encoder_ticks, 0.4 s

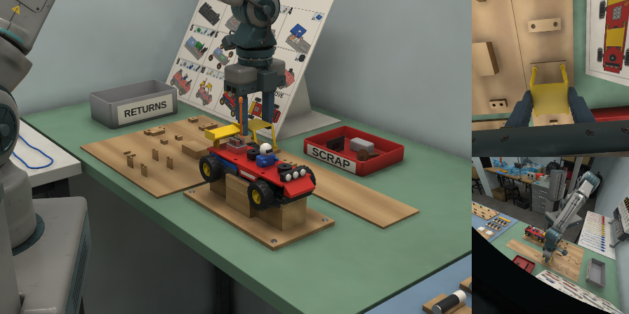R joints 28 41 -34 95 27 52 77, 399 -423 51, -1 0 -100, 52 -85 0, 48. Torso joints 432. Base. Camera -752 -260 476, 92 -10 -39, -11 -99 -1
2364,2517,1664,3131,2358,2644,2921,48,432,0,0,2048

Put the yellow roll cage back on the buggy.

2364,2480,1644,3116,2334,2692,2924,38,432,0,0,2048
